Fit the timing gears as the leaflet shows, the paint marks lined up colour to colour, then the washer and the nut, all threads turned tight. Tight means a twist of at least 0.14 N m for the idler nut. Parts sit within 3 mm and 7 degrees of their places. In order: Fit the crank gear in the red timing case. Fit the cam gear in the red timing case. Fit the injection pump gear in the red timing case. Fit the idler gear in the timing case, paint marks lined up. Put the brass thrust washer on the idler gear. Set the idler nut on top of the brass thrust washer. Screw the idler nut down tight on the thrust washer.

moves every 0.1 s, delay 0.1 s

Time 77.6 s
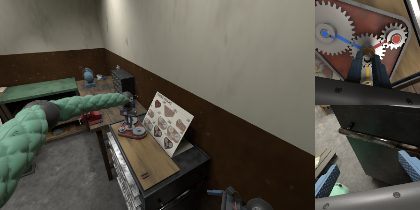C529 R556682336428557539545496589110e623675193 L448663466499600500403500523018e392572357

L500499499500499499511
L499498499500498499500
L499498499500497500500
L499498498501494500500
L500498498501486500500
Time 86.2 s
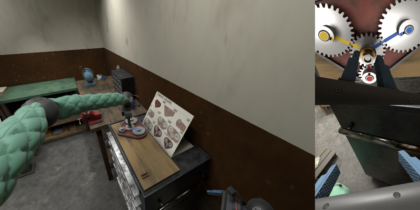C529 R556682336428557539545496589110e623675193 L448663466500600499533499406029e392569357

L500498498500444500500
L499498498500444500500
L500499499500445501500
L499499499500443501500
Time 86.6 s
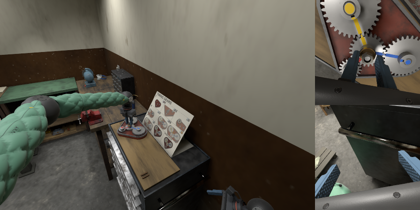C529 R556682336428557539545496589110e623675193 L448663466500600500590499457029e392568358

L500498499500443500500e512499503
L499498498501444500500
L500497498500445500500
L500498498500444500500
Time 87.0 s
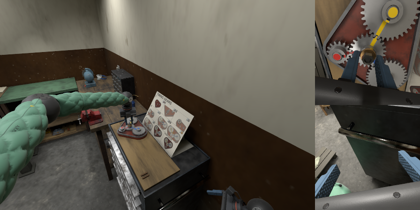C529 R556682336428557539545496589110e622675192 L448663466500600500594500535029e393566358

L500498499500443500500
L500499499500443501500
L499499499500445500500
L500498499500446500500
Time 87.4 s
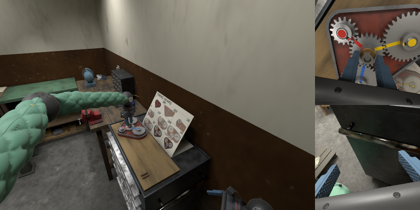C529 R556682336428557539545496589110e623675193 L448663466500600500540500591029e394565358

L499498498500454500500
L500498498500465500471
L499498498500482500500e512502504
L500498499500495500500
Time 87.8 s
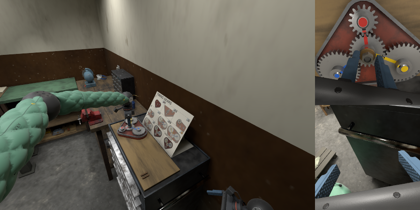C529 R556682336428557539545496589110e622675193 L448663466500600500477500597029e394564358

L500498499500502500500
L500498499500505500500
L499498499500514500500
L499498499500526500500
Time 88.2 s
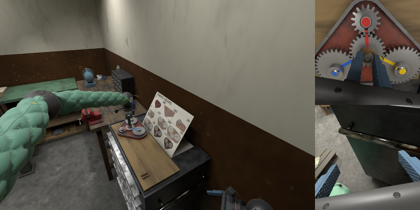C529 R556682336428557539545496589110e622675193 L448664466500600500475500597018e395563359

L499498499500539500500
L500498499500550500500
L500498499500555500500
L500498499500556500500
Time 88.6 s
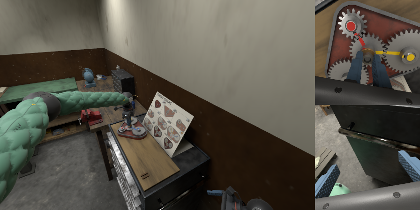C529 R556682336428557539545496589110e622675192 L448664466500600500525500597018e394565358

L500498499500556500500
L500498499500556500500
L500498499500555500500
L500498499500555499500
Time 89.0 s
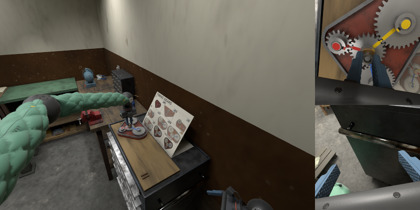C529 R556682336428557539545496589110e622675192 L448664466500600500587501549018e394567358

L500498499500556499500e509507502
L499498499500557499500
L500498499500556500500
L500498499500555500500
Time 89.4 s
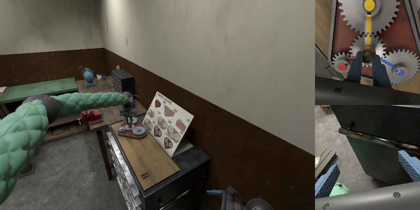C529 R556682336428557539545497589110e623675193 L448663466500600499596500472018e393567358

L500498499500557499500
L499498499500556499500
L499498499500557499500
L499498499500556499500
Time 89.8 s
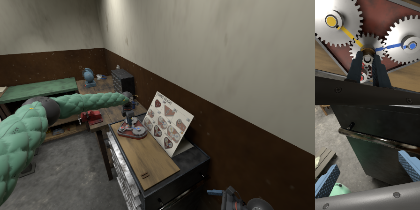C529 R556682336428557539545496589110e623675193 L448663466500600500548500412018e393569358

L499498499500555500500e511506504
L499498499500556500500
L500498499500557500500
L499498499500556500500
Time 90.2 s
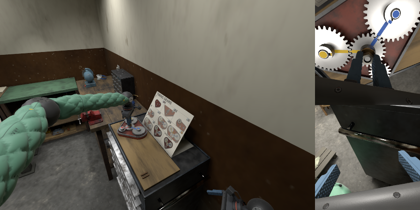C529 R556682336428557539545496589110e623675193 L448663466500600500471500404018e392570358

L499498499500557499500
L499498499500556500500
L499498499500555500500
L500498499500555500500e512505504
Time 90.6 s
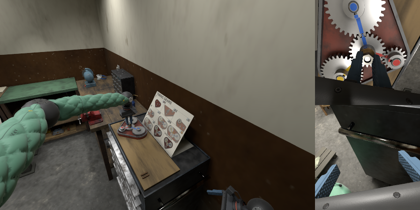C529 R556682336428557539545496589110e623675193 L448663466500600500412500453018e392571357

L500498499500546500500
L500498499500534500500
L499498499500519500500
hold
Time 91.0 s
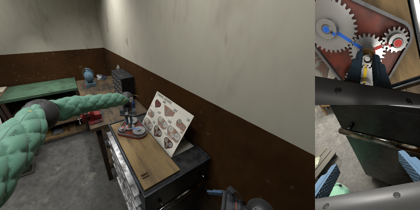C529 R556682336428557539545496589110e623675193 L448663466500600500401500517018e392572357

hold
hold
L500497499500499500511
L500497499500498500500
L500497499500496500500
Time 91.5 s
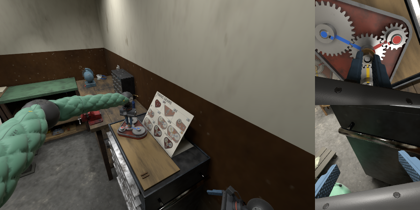C529 R556682336428557539545496589110e623675193 L448663466500600500403500523018e392572357

L499498498500494500500
L499499498500486500500
L499499498500475500500
L500499498500461500500
